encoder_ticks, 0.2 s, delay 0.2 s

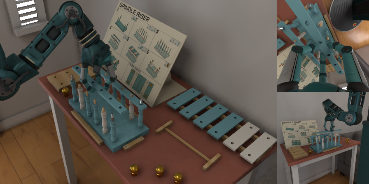R joints -16 -3 125 -37 -100 -128, 378 16 180, 1 0 -100, -64 77 -1, 30, tips 0 -23 153, 20 12 154, -20 12 152. Torso joints 768. Base. Camera 114 -722 763, 38 69 -62, 88 -48 1
1869,2019,3467,1628,907,592,30,0,-23,153,20,12,154,-20,12,152,768,0,0,2048

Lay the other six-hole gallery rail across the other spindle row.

1813,1989,3462,1610,896,657,16,0,-22,153,15,8,152,-17,10,151,769,0,0,2048
